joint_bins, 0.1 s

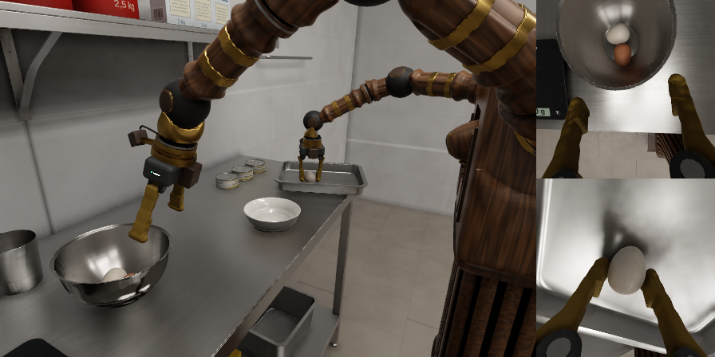R joints 97 29 44 55 120 59 -102, 602 -334 30, 2 -3 -100, -87 -49 0, 41. L joints 133 29 11 82 -44 -36 28, 596 390 179, 32 7 -94, 24 -97 1, 100. Torso joints 499. Camera 187 748 437, 45 -83 -34, -88 -48 1

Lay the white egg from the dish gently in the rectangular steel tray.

129 129 127 132 126 125 131 132 128 128 128 128 128 128 128 255 128
